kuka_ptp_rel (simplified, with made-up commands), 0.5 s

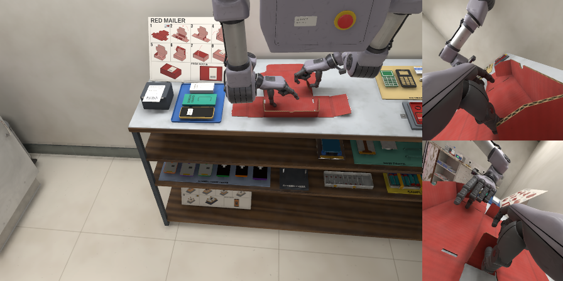R joints 13 -5 67 53 -85 -93, 407 -44 43, -8 35 -93, 4 94 35, 30, tips 15 15 109, 24 76 110, 5 43 75, -11 40 67, -27 38 60. L joints -7 -4 85 62 -83 -99, 304 37 40, 1 -48 -88, -4 88 -48, 59, tips 15 3 123, 25 -97 126, 5 -43 75, -11 -40 66, -27 -38 60. Torso joints 673. Base. Camera -864 128 987, 69 15 -71, 12 -99 -9

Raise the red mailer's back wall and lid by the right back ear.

R: PTP_REL {A1 6.16, A2 -1.60, A3 -5.94, A4 -14.57, A5 -6.22, A6 7.70}
R: GRIP(28.6)
R: SET_thumb({thumb_x 0.1, thumb_y 1.4, thumb_z -0.1})
L: PTP_REL {A1 -0.06, A2 -0.02, A3 0.02, A4 -0.01, A5 0.01, A6 -0.02}
L: GRIP(70.8)
